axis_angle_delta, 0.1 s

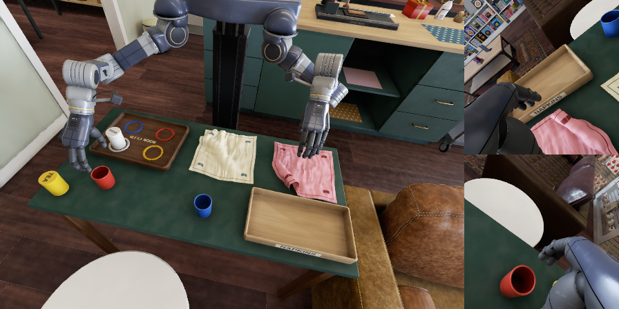R 618 -288 126, -1 0 -100, 100 0 -1, 81, tips 15 -2 124, 24 94 125, 6 94 125, -10 41 66, -22 39 60. L 433 342 170, 0 0 -100, -100 0 0, 96, tips 15 12 123, 21 -106 124, 4 -106 125, -13 -107 122, -28 -104 102. Base. Camera 964 166 670, -64 -6 -77, -18 98 8

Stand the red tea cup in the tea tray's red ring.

right position: 1.9 0.4 -1.6; rotation: -0.05 -0.38 0.93 1.1; gripper: 8.1; thumb: 0.0 -0.1 0.0; index: 0.0 0.0 0.0; middle: 0.0 0.0 0.0; ring: 0.0 0.0 -0.1; little: 0.0 0.0 0.0
left position: 0.0 0.0 0.0
base: 0.0 0.0 0.0
